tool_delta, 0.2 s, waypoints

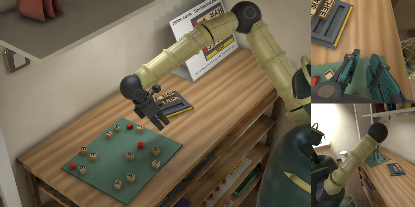R 21 1055 1301, 42 86 28, 53 1 -85, 26. Base. Camera 1150, 0 60 80, 100 0 0

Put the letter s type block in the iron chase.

R464545487499499500500 B500500500
